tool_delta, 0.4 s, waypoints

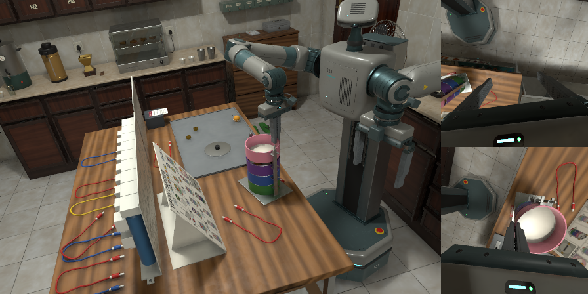R 146 699 1123, 0 100 0, -86 0 -52, 3. L 389 610 755, 0 100 0, 50 0 -87, 128. Base. Camera 915, -6 53 84, 99 11 0

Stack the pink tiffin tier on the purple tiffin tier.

R500500515500500500497 L500500500500500500500 B500500500
